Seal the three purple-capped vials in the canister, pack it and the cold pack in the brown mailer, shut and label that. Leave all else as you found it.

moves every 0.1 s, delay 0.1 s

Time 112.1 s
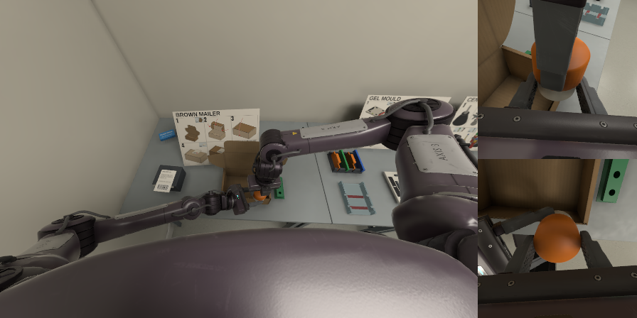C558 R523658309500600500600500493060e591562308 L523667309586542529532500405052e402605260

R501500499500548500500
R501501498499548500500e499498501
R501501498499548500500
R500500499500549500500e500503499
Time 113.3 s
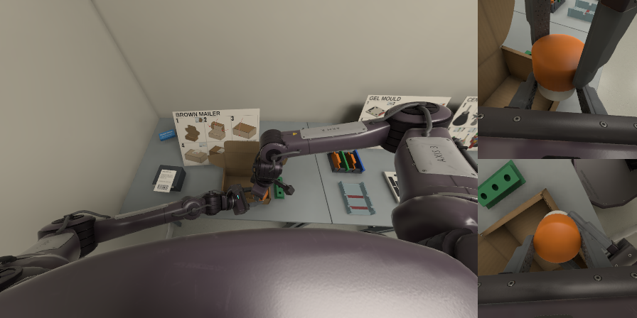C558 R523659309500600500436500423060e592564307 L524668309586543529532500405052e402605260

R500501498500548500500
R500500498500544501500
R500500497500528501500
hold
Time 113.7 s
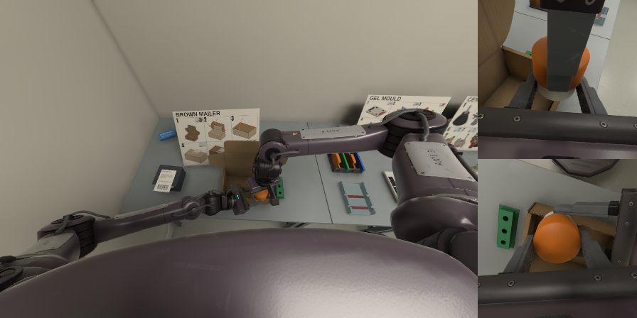C558 R523658309500600501402500479060e593567306 L523667309586542529532500405052e402604260

hold
R500501498
R500499499500500500500
hold
hold
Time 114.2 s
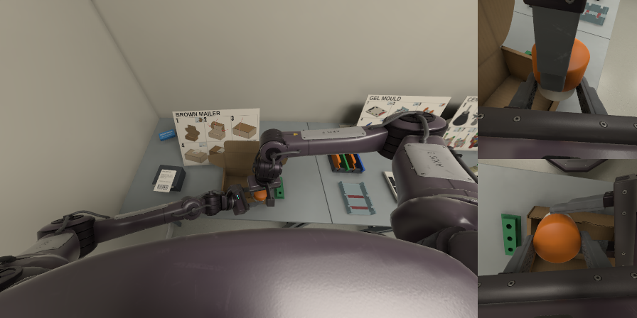C558 R523658309501600501401501483060e592567306 L524667309586542529532500405052e402604260

hold
R500499499
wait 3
R500499499500500500510
R500500499500500500507
hold
hold
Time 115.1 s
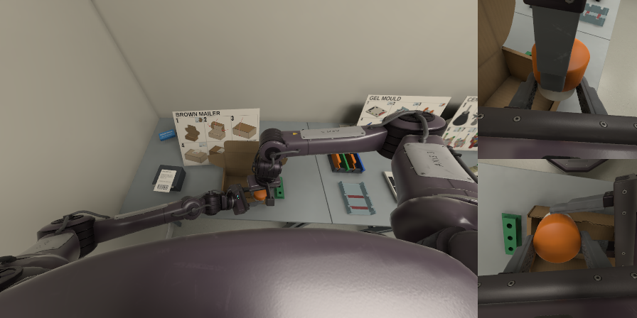C558 R523658309501600500401501483067e592567306 L523667309586542529532500405052e402604260

R500499499
R500499498500493501500e500492502
R500500498500481501500e497485505
R500500498500469500500
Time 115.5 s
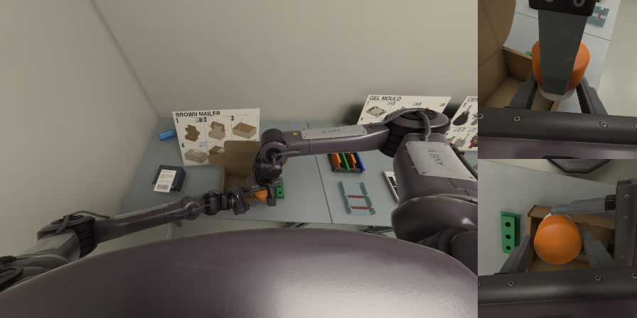C558 R523658309500600500405500470067e592563307 L523667309586542529532500405052e402605260

R499499498500459500500
R499498498500454500500
R501499499500452499500e495491504
R501499500500451500500
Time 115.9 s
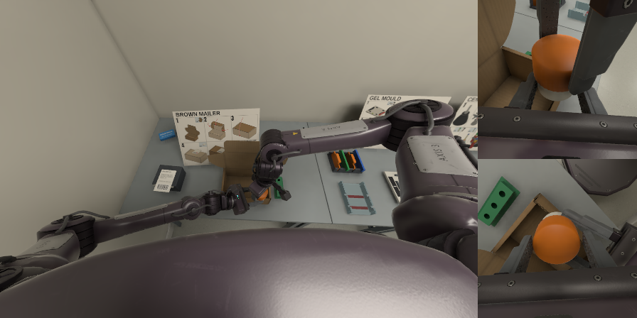C558 R523658309500600500445500416067e591560309 L523667309586542529532500405052e402604260

R500500499500451500500
R500500499500452500500e494489504
R500499499500452500500e496491503
R500499499500451500500
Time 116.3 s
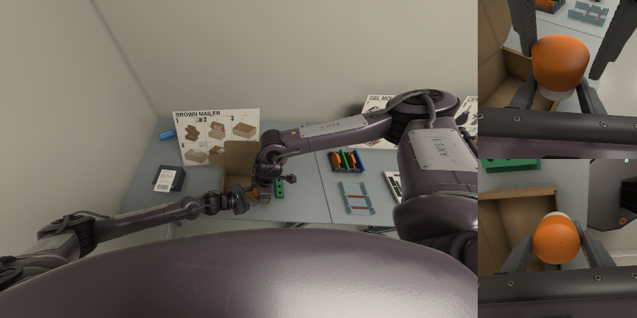C558 R523658309500600500516500401067e589556310 L523667309586542529532500405052e402605260

R500499499500451500500
R500499499500452500500
R500500499500452500500
R500500499500452500500
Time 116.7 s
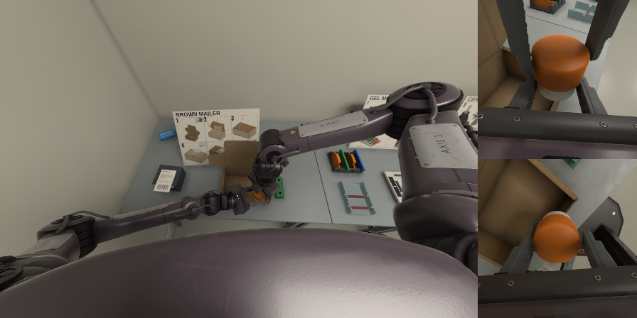C558 R523658309500600500579500439067e588553311 L523667309586542529532500405052e402604260

R500499499500454500500e493489503
R500499499500461500500
R500499499500471500490
R500499499501483501500
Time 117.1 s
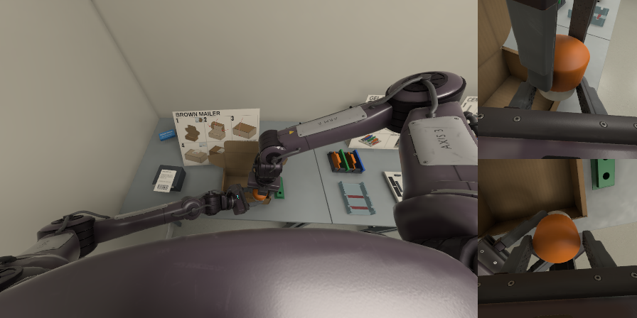C558 R523658309500600500600500493067e586549312 L523667309586542529532500405052e402605259

R500499498501493501500
R501500498
hold
L500499499500500499500
hold
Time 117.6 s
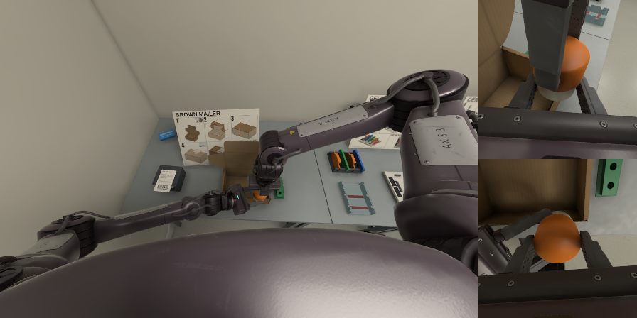C558 R523658309500600500600500500060e586549312 L524667309586542529532500405052e402605259

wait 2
R500499499500502500490
R500500499500514500500
R500500499500527500500
R500500499500538500500e504507499
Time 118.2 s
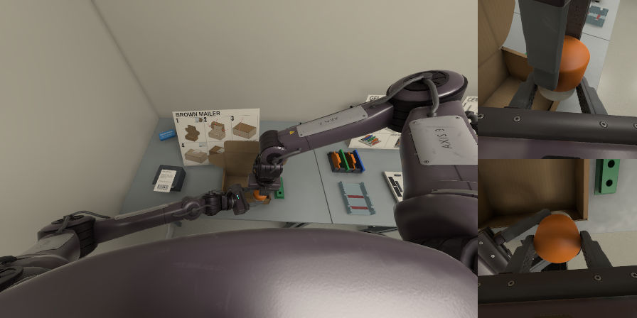C558 R523658309500600500599500485059e587551311 L524667309586542529532500405052e402605259

R500500499500544500500
R500500499500547500500
R500500499500548500500e504508498
R500500499500548500500
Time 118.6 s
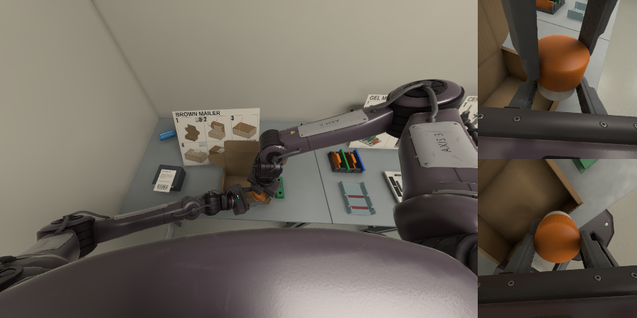C558 R523658309500600500567500426059e588554310 L524667309586542529532500405052e402604259

R500500499500547500500
R500500499500547500500
R500500499500548500500e505510497
R500500499500548501500
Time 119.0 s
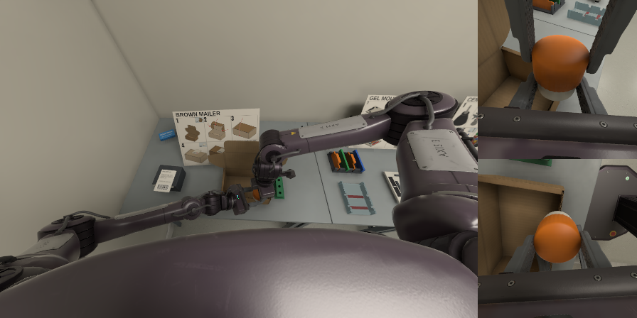C558 R523658309500600500501500400059e590559309 L523667309586541529531500405052e402605260

R500500498500548501500e503507497
R500500499500548500500
R499500498500548500500
R499500499500548500500
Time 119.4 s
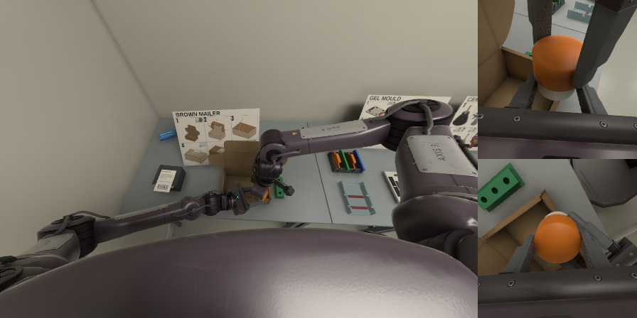C558 R523658309500600500434500425059e592563308 L523667309587541529531500405051e402605259

R500500499500546500500e502506498 L500499500
R500500498501534500500
R500500498501521500500
R499500498500510500500
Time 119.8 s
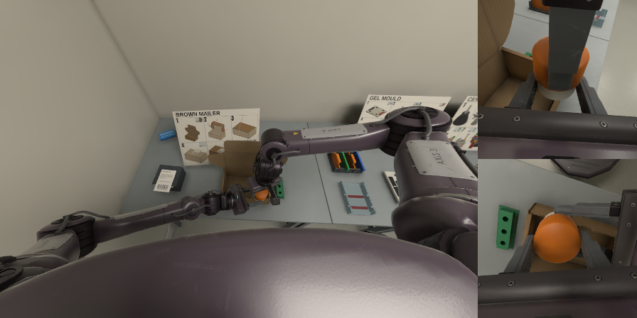C558 R523658309500600500403500474059e593565307 L523667309587541529531500405051e402605259

hold
hold
R500500498501500500510
R500500498501499500508
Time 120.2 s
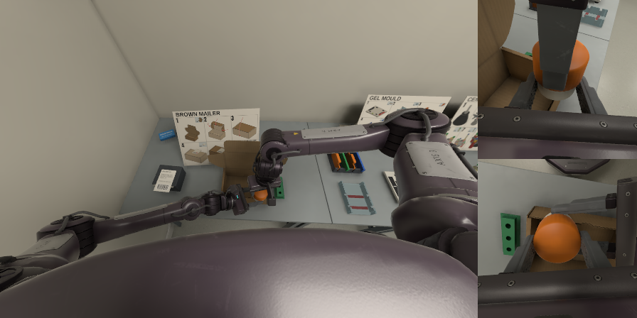C558 R523658309500600500402500480059e593565306 L523667309587541529531500405051e402604259

R500500498500499500500
hold
hold
hold
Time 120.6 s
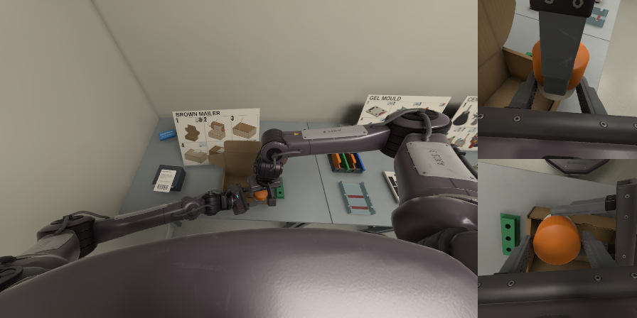C558 R523659309500600500402499480067e593565306 L523667309586541529532500405051e402605259

R500499499500498499500
R500499499500488500500
R499499499500477500500
R500499499500466500500
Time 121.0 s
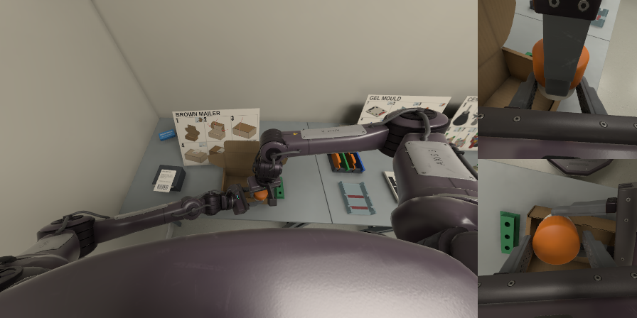C558 R523659309500600500405500467067e592565307 L523667309586541529532500405051e402605259

R500499499501458500500e496490504
R500500499501454500500
R500500499500453500500
R500499499499453500500
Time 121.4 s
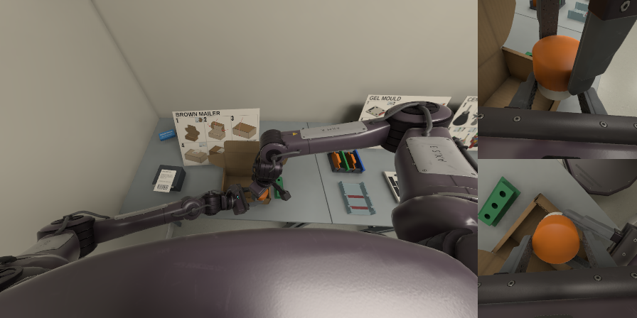C558 R523659309500600500444500417067e591561308 L523667309586541529532500405051e402605259

R500499499500453500500e496489504
R500500499500453500500
R500499499500453500500
R500499499500453500500
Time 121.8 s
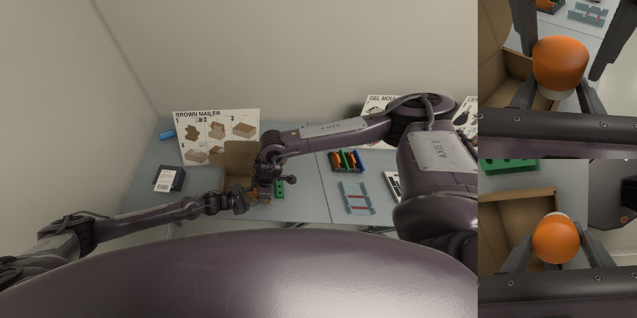C558 R523659309500600500513500401067e589557310 L523667309586541529532500405051e402605259

R500499499500453500500
R500499499500453500500e494488504
R500499499500453500500
R500500499500454500500
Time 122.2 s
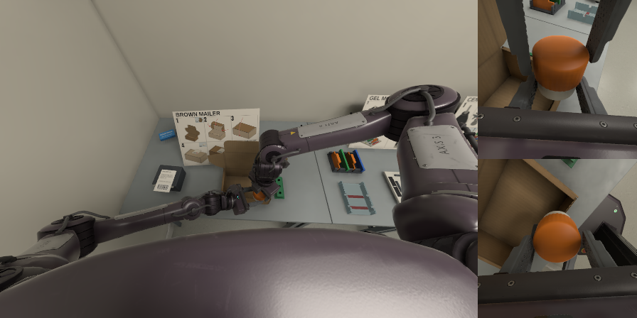C558 R523659309500600500576499435067e587553311 L523667309586541529532500405051e402605259

R500500499500457500500
R500499499500466501500
R500499499500477501490e498493501
R500499499501488500500
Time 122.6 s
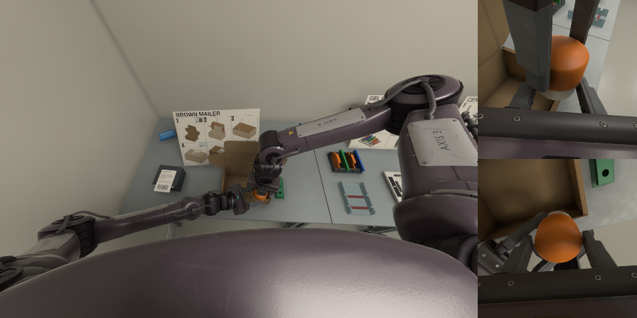C558 R523659309500600499599500487067e586550312 L523667309586541529532500405051e402605259

R500499499
hold
hold
hold
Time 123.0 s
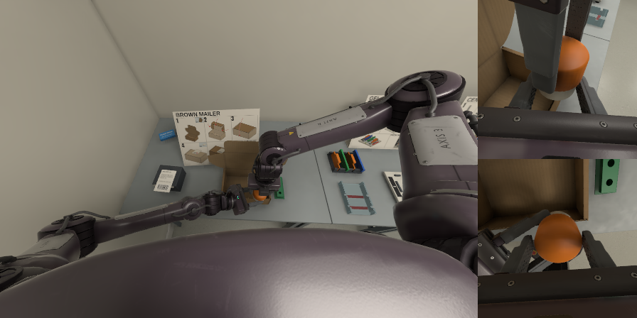C558 R524659309500600500600500494061e586550312 L523667309586541529532500405051e402605259

hold
hold
R499500499500513500490
R500500499500528500500
R500500499500539500500
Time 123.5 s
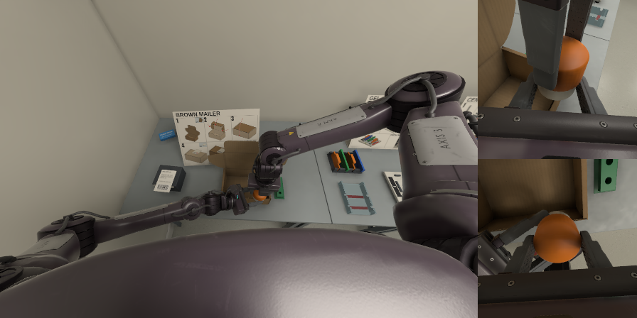C558 R523659309500600500598500481060e587551311 L523667309587541528531500405051e402604260

R500500499500546500500e504510498
R500500499500548500500
R500500499500549500500
R499500499500548500500e503508498
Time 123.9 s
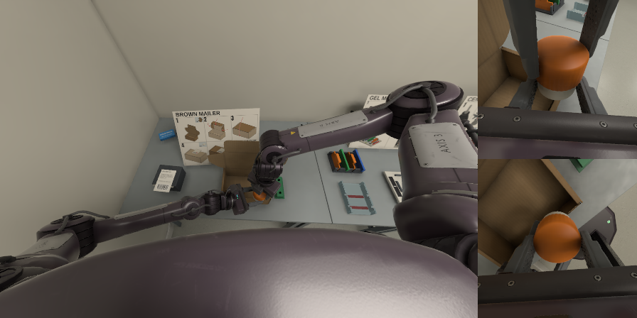C558 R523658309500600500563500423060e589555310 L523667309587541529532500405051e402604259

R499500499501549500500
R499500498501548500500
R499500499501548500500
R500500499501548500500e501507498
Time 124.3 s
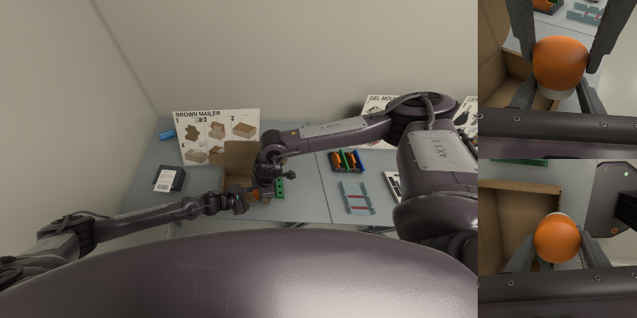C558 R524659309500600499496499400060e591560309 L523667309587541529531501405051e402604259

R500500499501548500500
R499500499501541500500
R499500499502532500500
R499500499502530499500
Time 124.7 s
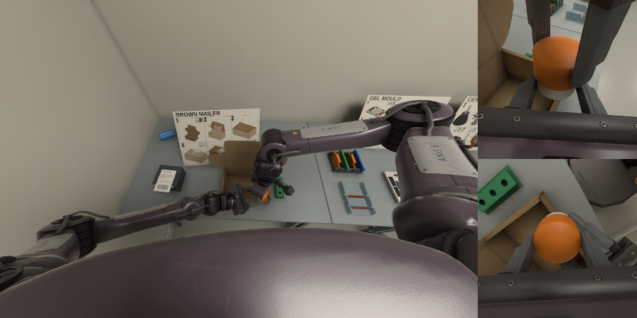C558 R524659309500600498442499418060e592562308 L523667308587540528530501405051e402604260

R500500498501529499500
R499500499501528499500
R499500499501527499500e498502501
R499500499501521499500
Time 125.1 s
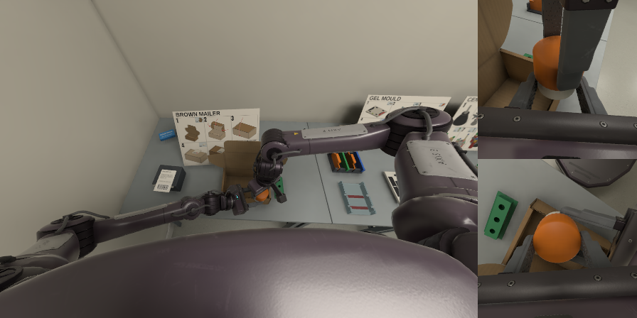C558 R523659309500600499412499453060e592565307 L523667308588540527529501404051e402604260

R499500498501513499500
hold
hold
L500499499500500500500
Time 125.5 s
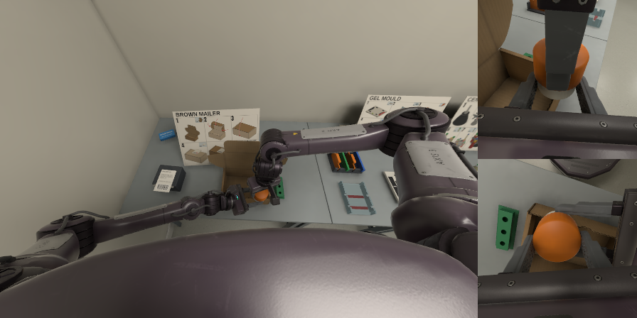C558 R523659309500600499406500467060e592565307 L523667308587540528530501405051e402604259

hold
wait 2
L500499499500500500500
hold
hold
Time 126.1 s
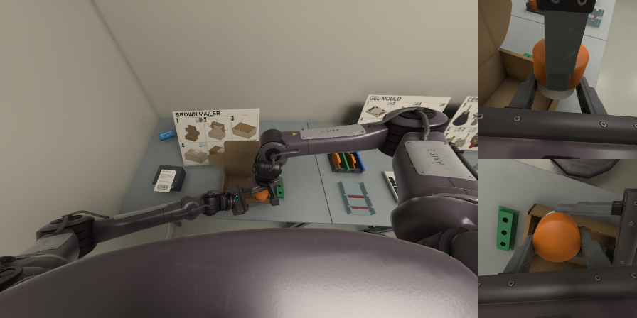C558 R523659309500600500405500468060e592565307 L523667308588540527529501404051e401604260

hold
L500499499500500500519
hold
hold
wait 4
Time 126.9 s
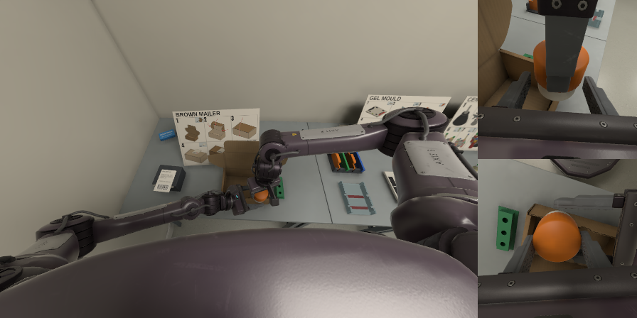C558 R523659309500600500405500468060e592565307 L523667308588540527529501404070e401604260

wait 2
L500500499
L500500499499498501500
L500500499499497501500
L499500498499498501500
L499500499
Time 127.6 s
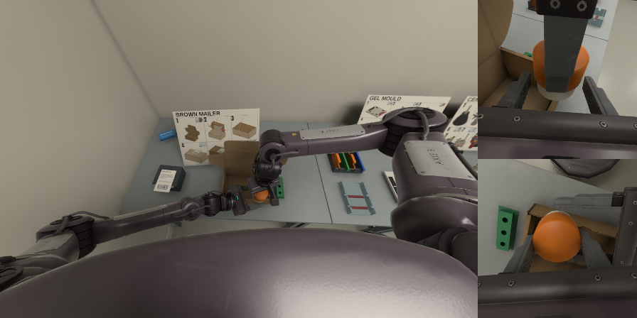C558 R523659309500600500405500468060e592565307 L523667308586541529532500405070e401604259

hold
L500499499500500500506
L492498497
L479496494500500500511
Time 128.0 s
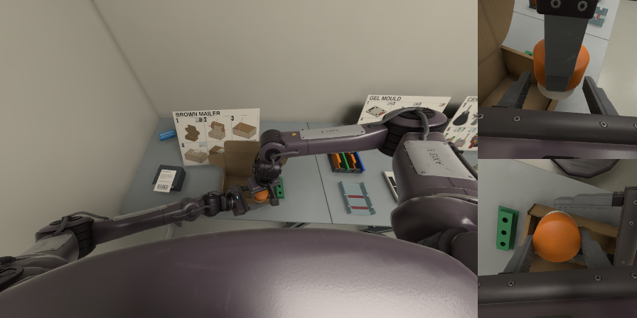C558 R523659309500600500405500468060e592565307 L522667308586542529532500405070e400604258

L466494491500494501500
L456494489499485503513
R499498507502496500500 L454495489497478505500
R498497520505488500500 L455497492496472506500
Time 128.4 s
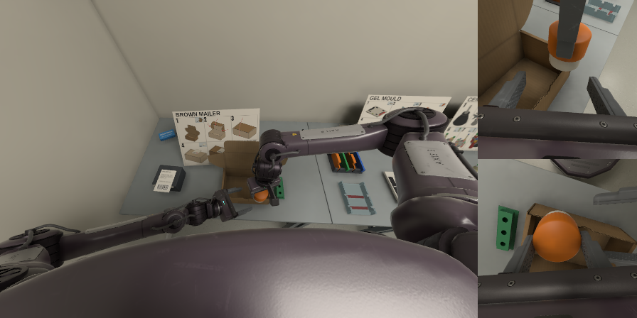C558 R523659310500600501406501465060e592565307 L504665304577547544550499414083e389597247

R498502528507482499500 L456499494495468507500
R498512529508479498500 L456500494494467507503
R499523521506484498500 L455501493493467505500
R500533508503492499500 L455502492493467504500
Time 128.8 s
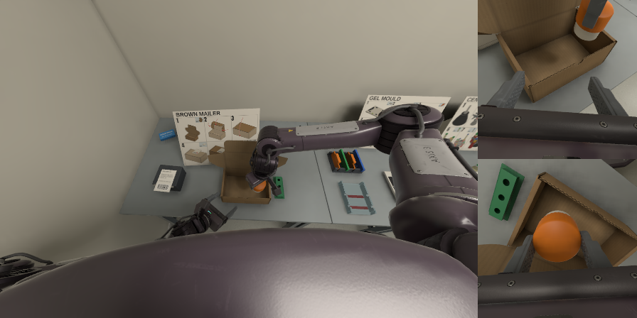C558 R522664322501599511419507442060e589565309 L484664301543558569585499447086e386595234

R500536500e493516499 L455502491493467504500
R500536498e492515499 L455502490492467503504
R501529499e494514498 L460502490492470502500
R501520499e496511498 L466501491493474501500
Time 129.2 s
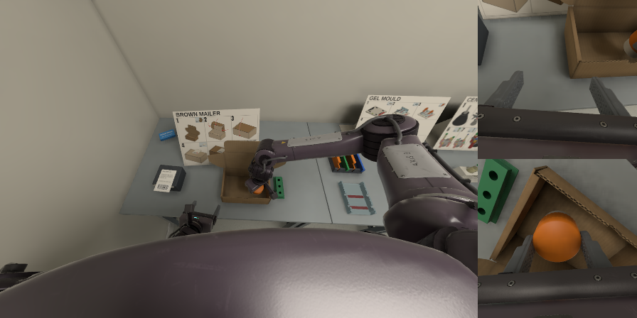C558 R522680323501599512420508440060e585573308 L464665297506568573600499492090e390600226

R500514499e497507499 L478501494496483501500
R500511499500500501510e496504500 L492500497498493501500
R501507499e498502500 L499500499
R500502499e499502500 L501499500501499500500
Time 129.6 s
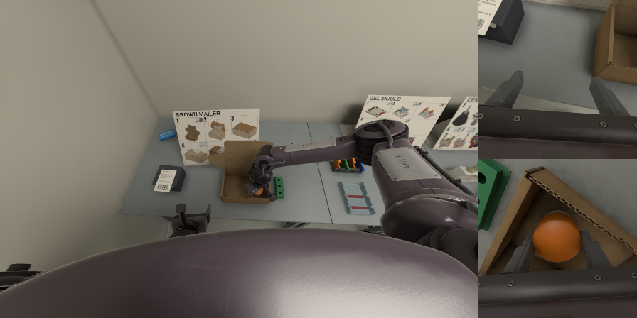C558 R522685323500599512420507440060e584575308 L458666295495571570600500508090e392602224

hold
L501500499
R501499499
hold
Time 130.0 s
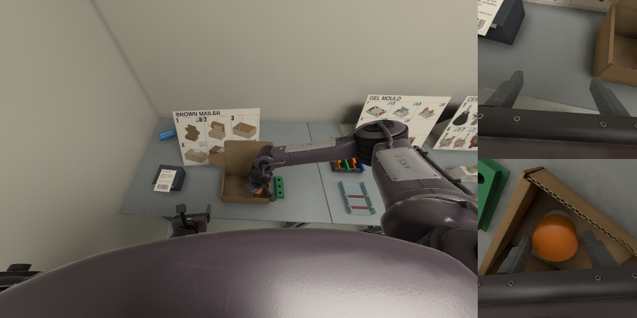C558 R522685323500599512420507440070e584575308 L458665296494571571600500508090e393602224

hold
hold
hold
hold
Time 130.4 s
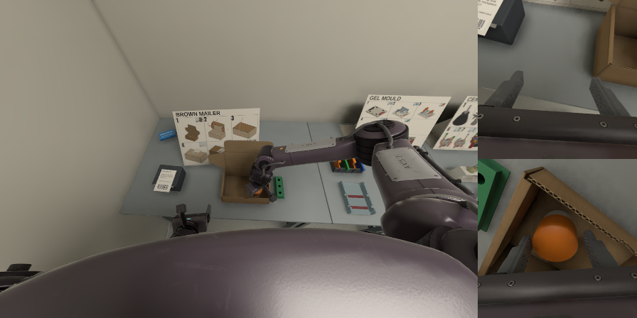C558 R522685323500599512420507440070e584575308 L458665296494571571600500508090e393602224

R500499498 L501499499
hold
L501499499
R500500499
hold
